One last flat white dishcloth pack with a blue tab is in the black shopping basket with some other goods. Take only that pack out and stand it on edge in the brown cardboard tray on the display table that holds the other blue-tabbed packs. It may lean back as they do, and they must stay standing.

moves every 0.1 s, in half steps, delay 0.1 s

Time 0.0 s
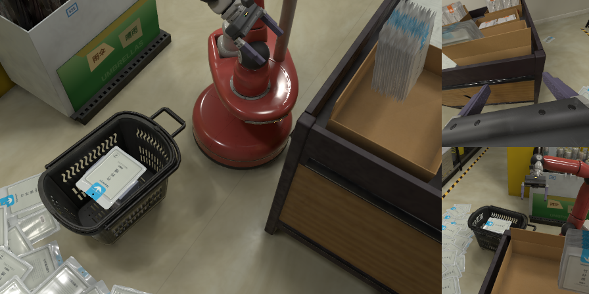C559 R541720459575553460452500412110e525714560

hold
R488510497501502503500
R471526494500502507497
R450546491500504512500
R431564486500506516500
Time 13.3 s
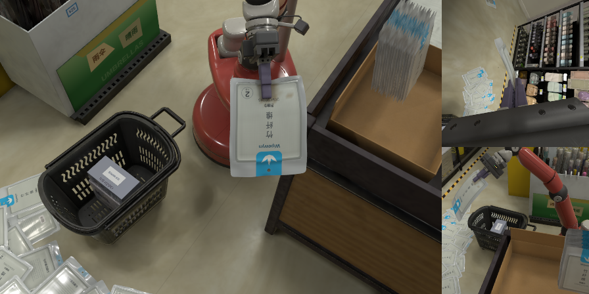C559 R532684389510554417507416446002e541716495

R608486549500464500500
R606490557502464501500
R601496561504464500500
R599498564504464500500
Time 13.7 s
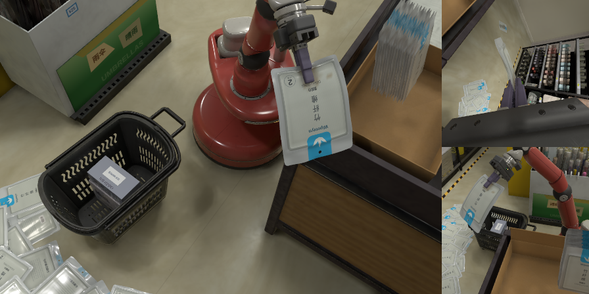C559 R555681398529555422521416449002e544714500

R598498566502464501500
R598500566502464501500
R598500566502464501500
R596498565503464499500
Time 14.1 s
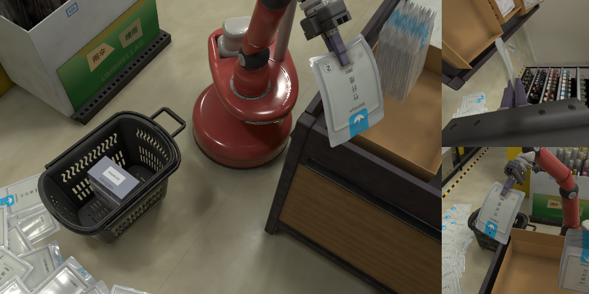C559 R576681411547557433534418454002e546712508

R593498566503466499500
R587498562502468501500
R569498551502472501500
R551498535502480501500e518502497
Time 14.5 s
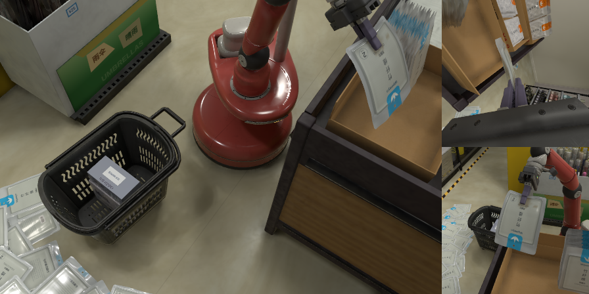C559 R596681423562558447545419463002e548712511

R525500520501490498500e513500501
Re505500503
hold
R494496499500500500500
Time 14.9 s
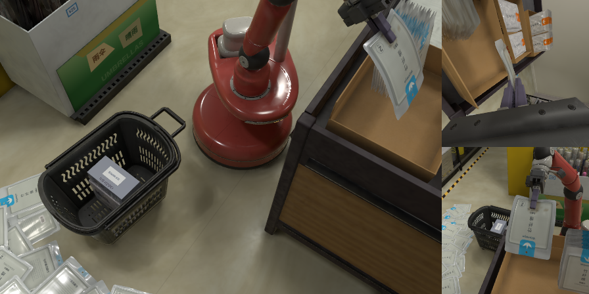C559 R603681428566558453548419466002e550712511

R497498501
hold
hold
hold
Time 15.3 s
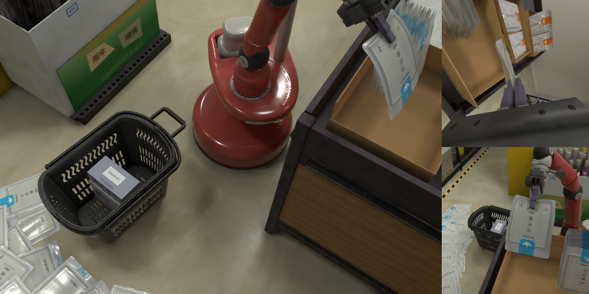C559 R603681428566559453548419466002e550712511

hold
R496498502
R493498503
hold
